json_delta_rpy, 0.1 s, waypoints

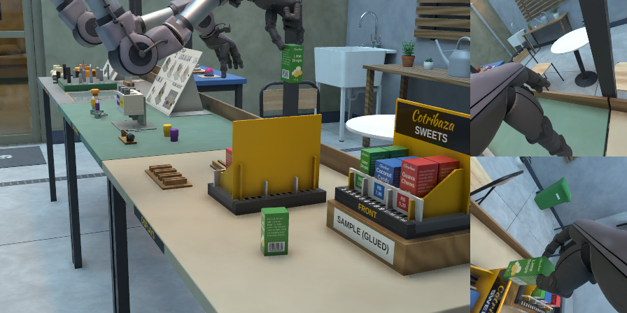R 517 -420 369, -7 -45 -89, 95 -30 8, 15, tips 15 25 124, 22 67 125, 5 44 63, -12 42 56, -28 40 52. L 687 99 252, 23 -4 -97, -83 -54 -17, 96, tips 15 12 123, 26 -105 124, 5 -106 125, -16 -106 122, -40 -102 103. Base. Camera -364 -1533 460, 53 81 -25, 84 -55 1

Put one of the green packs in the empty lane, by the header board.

{"right": {"position": {"x": 0.0, "y": 0.0, "z": -40.0}, "rotation": {"roll": 0.1, "pitch": 0.0, "yaw": 0.5}, "grip": 0.00, "thumb": {"thumb_x": 2.0, "thumb_y": 10.8, "thumb_z": -2.7}, "index": {"index_x": -1.0, "index_y": -10.8, "index_z": -2.9}, "middle": {"middle_x": 0.0, "middle_y": 0.0, "middle_z": -0.1}, "ring": {"ring_x": 0.3, "ring_y": -0.9, "ring_z": 0.5}, "little": {"little_x": 0.2, "little_y": 0.1, "little_z": -0.1}}, "left": {"position": {"x": -0.2, "y": -0.1, "z": 0.0}, "rotation": {"roll": 0.2, "pitch": 0.2, "yaw": -0.4}}, "base": {"forward": 0.0, "left": 0.1, "turn_left": 0.0}}
